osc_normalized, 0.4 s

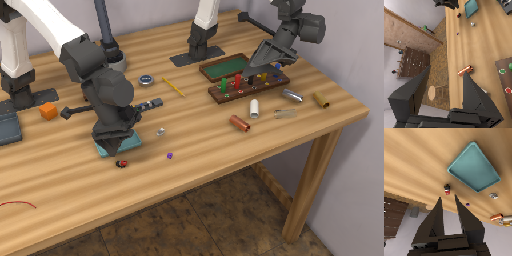R 416 -137 55, 27 25 -93, -76 64 -5, 30. L 395 269 162, 43 -77 -47, -57 17 -80, 75. Camera 1088 -295 756, -64 36 -68, 47 88 3

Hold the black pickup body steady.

[0.009, 0.015, -0.053, 0.016, 0.001, -0.002, 0.20, 0.000, 0.000, 0.000, 0.000, 0.000, 0.000, -1.00]
